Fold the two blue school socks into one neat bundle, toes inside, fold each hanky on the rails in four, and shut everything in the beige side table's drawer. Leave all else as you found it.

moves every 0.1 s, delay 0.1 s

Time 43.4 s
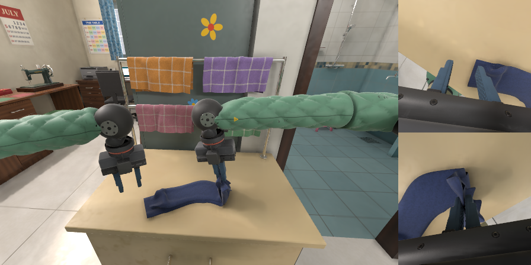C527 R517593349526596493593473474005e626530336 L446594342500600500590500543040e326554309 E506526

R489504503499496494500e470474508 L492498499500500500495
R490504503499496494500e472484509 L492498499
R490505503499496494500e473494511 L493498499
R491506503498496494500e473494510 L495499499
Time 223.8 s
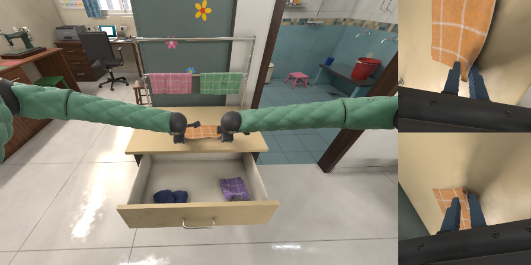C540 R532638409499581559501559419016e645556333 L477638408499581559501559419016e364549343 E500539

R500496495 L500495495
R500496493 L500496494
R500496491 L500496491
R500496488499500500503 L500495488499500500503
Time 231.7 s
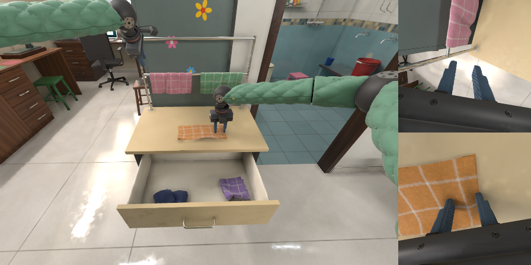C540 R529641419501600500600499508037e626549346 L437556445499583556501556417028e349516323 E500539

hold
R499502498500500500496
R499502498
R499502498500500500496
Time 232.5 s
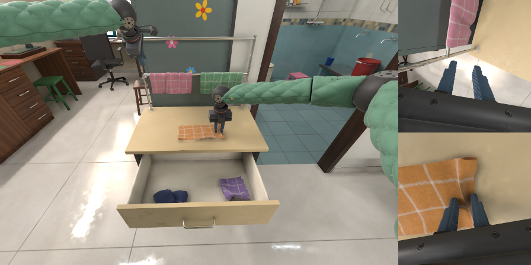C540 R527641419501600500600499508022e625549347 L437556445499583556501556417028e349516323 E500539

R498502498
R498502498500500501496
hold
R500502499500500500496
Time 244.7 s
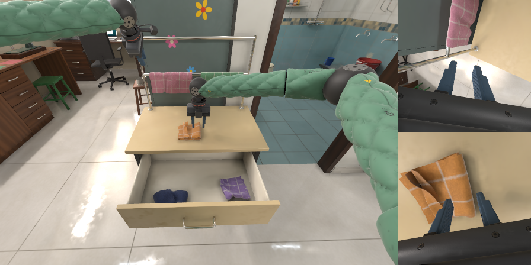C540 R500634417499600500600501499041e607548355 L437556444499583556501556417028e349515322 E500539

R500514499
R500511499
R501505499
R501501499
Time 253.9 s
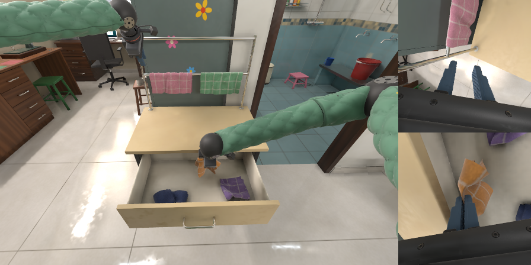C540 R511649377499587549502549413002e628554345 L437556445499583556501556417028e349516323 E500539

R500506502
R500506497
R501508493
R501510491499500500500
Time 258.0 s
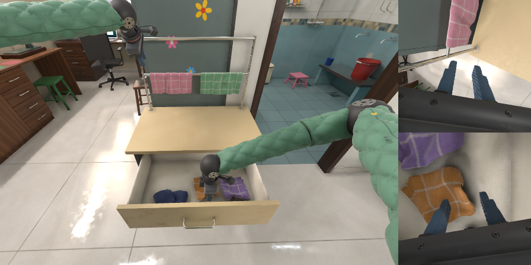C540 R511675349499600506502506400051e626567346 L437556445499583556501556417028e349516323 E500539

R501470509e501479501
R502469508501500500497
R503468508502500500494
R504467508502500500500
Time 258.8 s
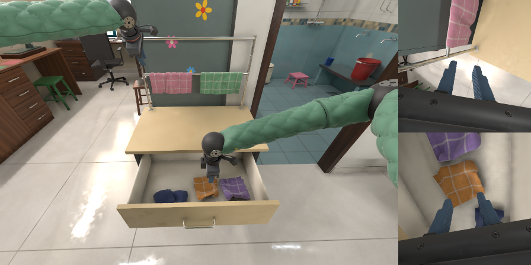C540 R513651356499599510502510401042e632552343 L437556445499583556501556417028e349516323 E500539

R502495500501500500497e500497500
Le505502506
hold
hold
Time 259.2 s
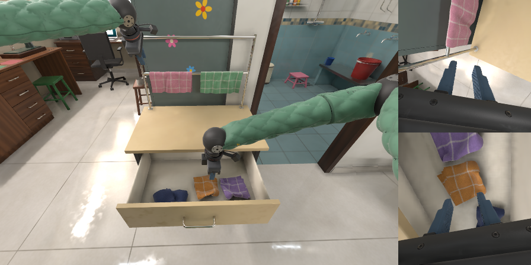C540 R514649356499599511502511401042e632549343 L437556445499583556501556417028e349515323 E500539

hold
hold
hold
hold
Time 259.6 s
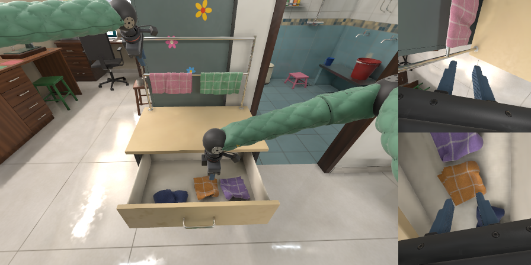C540 R514649357499599511502511401039e632550343 L437556445499583556501556417028e349516323 E500539

R499502498499500500500
R498507496
R496514493498500500500
R495518492497500500500
R495521492497500500500
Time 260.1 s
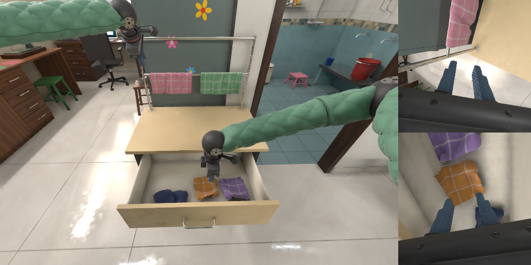C540 R512654355500600508502508400039e629554345 L437556445499583556501556417028e349516323 E500539

R496521493497500500500
R497523492497500500500
R497523493497500500500
R497523494497500500500
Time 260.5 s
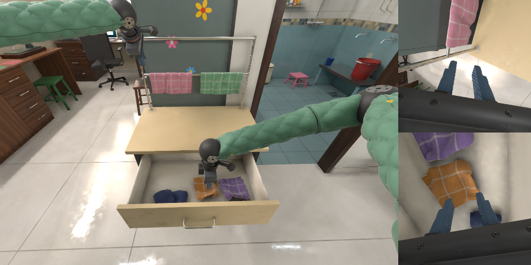C540 R510663352500600504502504400039e626561346 L437556445499583556501556417028e349516323 E500539

R498523495497500500500e491515504
R499523495
R500522497499500500500
R500522498
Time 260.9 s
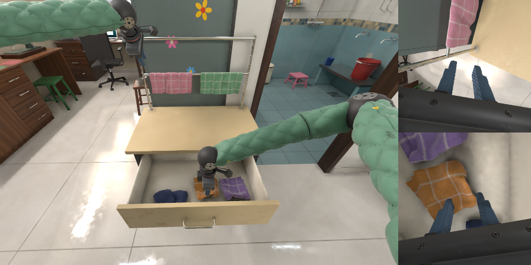C540 R509673350500600500502500400039e624567347 L437556445499583556501556417028e349516323 E500539

R500521498
R501516499
R501511499
R500505499
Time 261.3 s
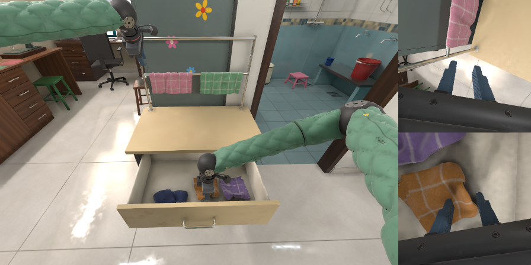C540 R509682350500600500502500400039e623572347 L437556445499583556501556417028e349515323 E500539

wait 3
R501499499
hold
R501500499
hold
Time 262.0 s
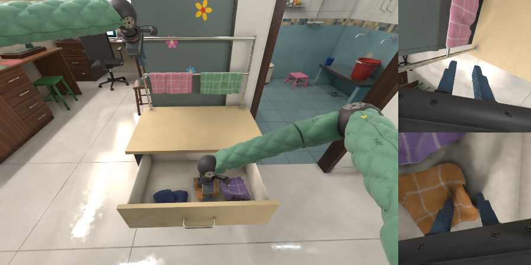C540 R509683350500600500502500400039e622573347 L437556445499583556501556417028e349515323 E500539

R501501499
hold
R500501500500500500495
R500500501
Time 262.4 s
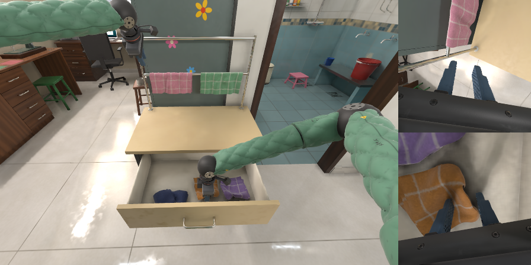C540 R509684350500600500502500400039e622573347 L437556445499583556501556417028e349515323 E500539

R500500501500500500494
R501500502
R501500502500500500493
R501500502
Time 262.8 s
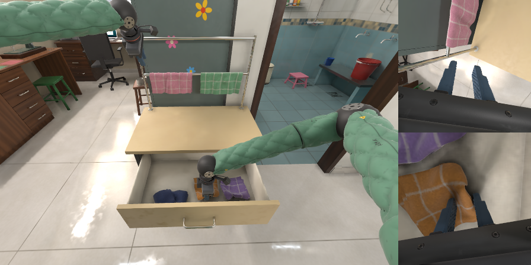C540 R509684351500600500502500400023e622573347 L437556445499583556501556417028e349515323 E500539

R500500502500500500496
R500501502
R501501501500500501495
R501500501
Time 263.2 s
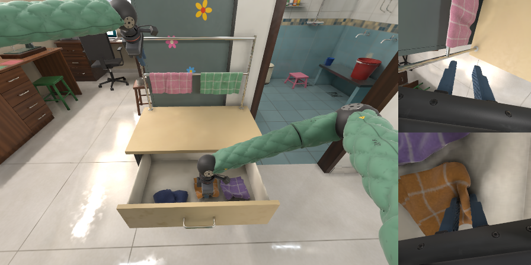C540 R509685352500600499502499400014e622574347 L437556445499583556501556417028e349516323 E500539

R501500502501500500496
hold
R500500501500500500495
R500500502
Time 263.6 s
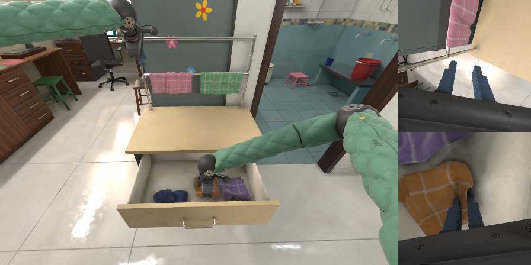C540 R509685353500600500502500400009e622574347 L437556445499583556501556417028e349516323 E500539

R501500502500500500495
R501500502500501500495
hold
R501501501
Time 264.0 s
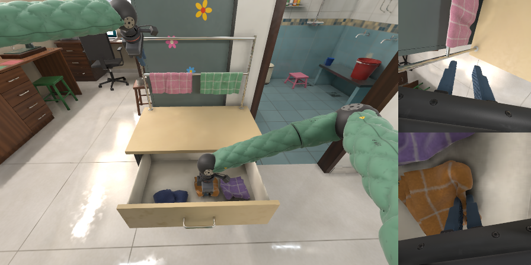C540 R509685354500600500502500400008e622574347 L437556445499583556501556417028e349516323 E500539

hold
R501500500
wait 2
R501496500501500499500
R501492500502499497500
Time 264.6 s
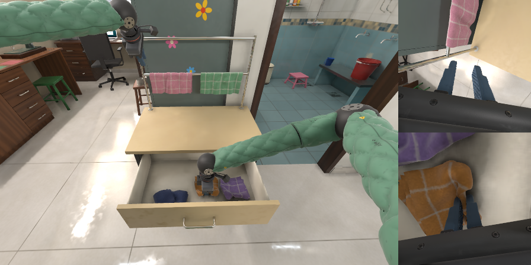C540 R509684355501600500501500400008e622573347 L437556445499583556501556417028e349516323 E500539

R501487501503499495500
R501483502503500494500
R501481503503500493500
R500481503503499493500
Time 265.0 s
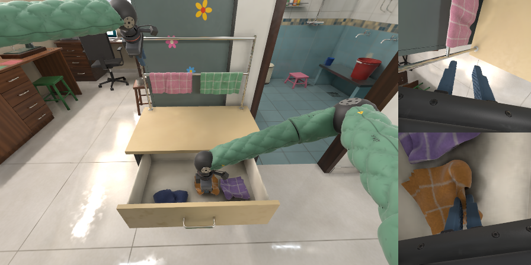C540 R509679356509600504502504400007e618569350 L437556445499583556501556417028e349515323 E500539

R500481505503499492500
R501482506503500491500
R501483508503500490500
R501484508503500491500e477486509
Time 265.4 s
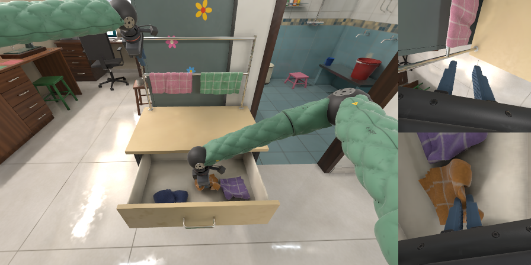C540 R509671358521597508504508400007e611562353 L437556445499583556501556417028e349515323 E500539

R500486507503499492500e480488508
R500488506502499494500e485491506
Re491500503
R501496501
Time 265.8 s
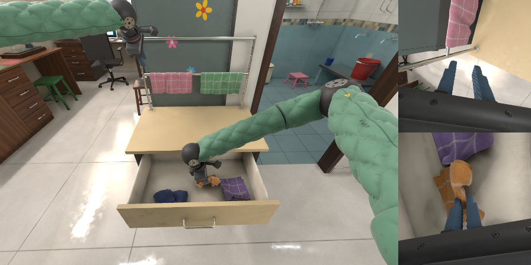C540 R509667361529595511505510401007e606557356 L437556445499583556501556417028e349515323 E500539

hold
hold
hold
hold
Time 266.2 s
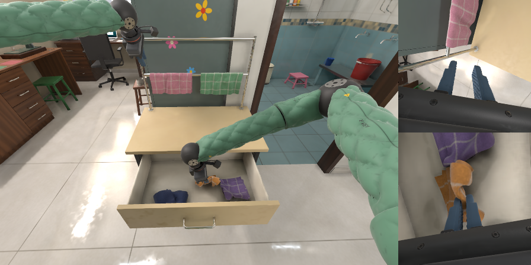C540 R509668361529595511505510401007e606558356 L437557445499583556501556417028e349516323 E500539

R500501498501500500500
R500503496
R501506493502500500500
R501508492502499500500
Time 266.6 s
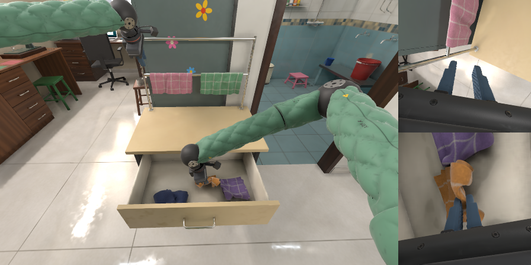C540 R509670360529595512505511401007e605559356 L437557445499583556501556417028e349516323 E500539

R500509491502499500500
R499510491502499500500
R499510491502500501500
R499510491501500502500
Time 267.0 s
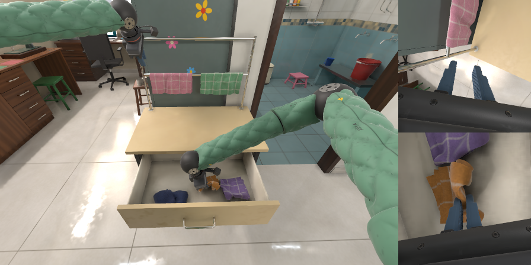C540 R509674356529595515506514401007e604562356 L437557445499583556501556417028e349516323 E500539

R499510492501500504500
R499511491500500505500
R499511491500500505500
R498510492500500505500
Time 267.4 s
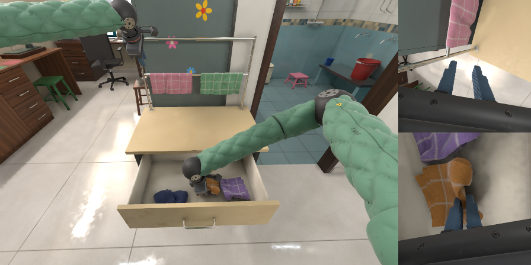C540 R508679353523596515506514401007e606567355 L437557445499583556501556417028e349516323 E500539

R498508494
R499506495500500503500
hold
hold
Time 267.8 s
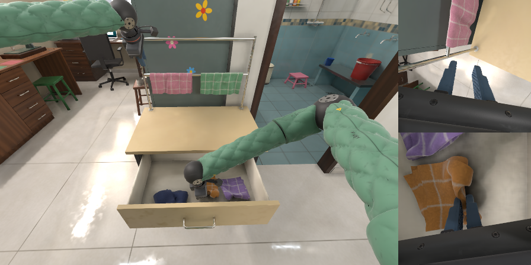C540 R507682352519597515505515401007e608570354 L437557445499583556501556417028e349516323 E500539

hold
R500499498498500503510e505502498
R501499497497500506519e513503495
R501499495496501509500
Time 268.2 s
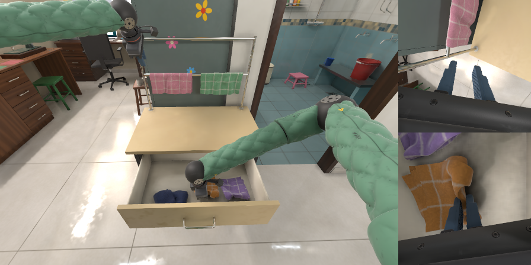C540 R507682351515598513504513401011e610569353 L437557445499583556501556417028e349516323 E500539

R501498493495501510528
R501498493495500510500
R501499493495500509511
R501499492497500506500
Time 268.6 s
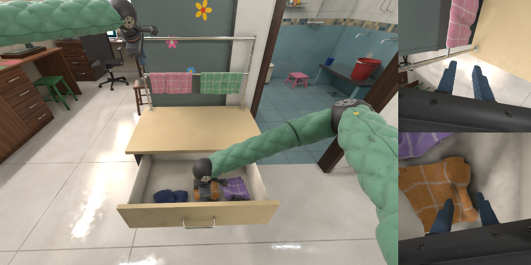C540 R507681349502600506502506400050e620572349 L437556445499583556501556417028e349515323 E500539

R500498493499500502503
R500495495
R501492497
R501487499e500492501
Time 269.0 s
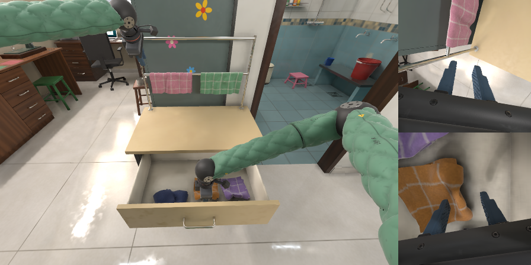C540 R507680347500600505502505400053e621572348 L437556445499583556501556417028e349516323 E500539

R501482500e502488501
R501479502e503489500
R501479504500500500496e502489500
R501476507501500500500e503486500
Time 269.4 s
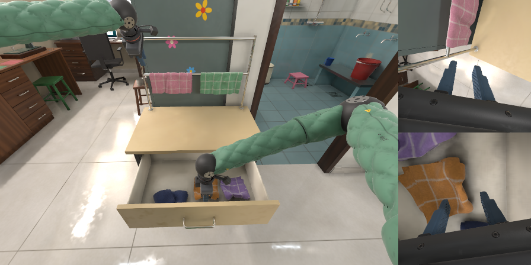C540 R507672348500600505502505400053e622566348 L437556445499583556501556417028e349515323 E500539

R502471509501500500493e505483499
R504468510502500500500e506480498
R505467509502500500496
R506468510502500500500
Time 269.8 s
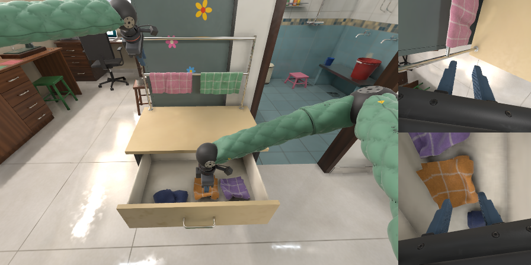C540 R508660352500600508502508400042e625558347 L437556445499583556501556417028e349516323 E500539

R507470510502500500500
R507474509
R506480506501500500500
R504488503
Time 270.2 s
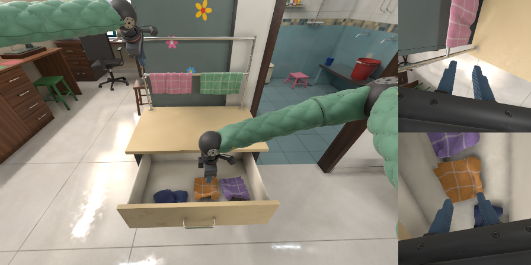C540 R511650356500599510502510401042e629551345 L437556445499583556501556417028e349516323 E500539

R502496500500500500497
hold
R500499499
hold
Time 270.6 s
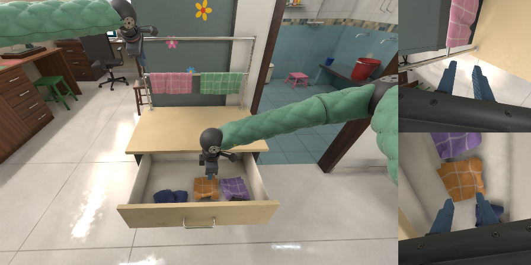C540 R511649356500600510502510401039e629551344 L437556445499583556501556417028e349516323 E500539

hold
hold
R501502498
R502506497500500500492e499505501
R503512495e499509501
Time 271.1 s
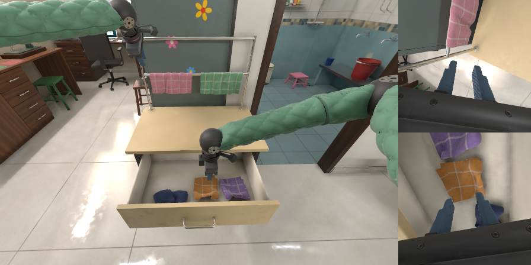C540 R511650356500600510502510401033e629551345 L437556445499583556501556417028e349515323 E500539

R503516494499500500490e498511501 Le504504506
R503518494498500500500
R503520494498500500493
R503521494
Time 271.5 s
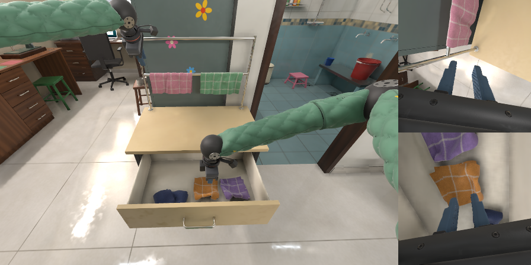C540 R512658354500600508502508400016e629556345 L437556445499583556501556417028e349516323 E500539

R502522494499500500493
R502521494499500500500
R502521494498500500500e497516501
R501521495e496514502
